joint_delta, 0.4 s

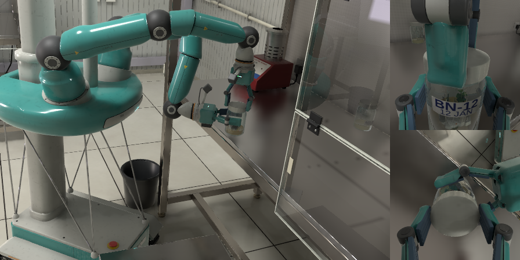R joints -28 74 39 -18 79 126, 594 77 861, -1 -1 -100, -100 4 1, 64. L joints -16 76 112 -152 102 -16, 603 82 813, 98 22 0, 22 -98 0, 66. Torso joints 491. Camera 911 -1287 1414, -29 86 -43, 93 36 9

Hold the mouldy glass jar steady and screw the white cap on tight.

R500499503500499490522 L505499505486501499530
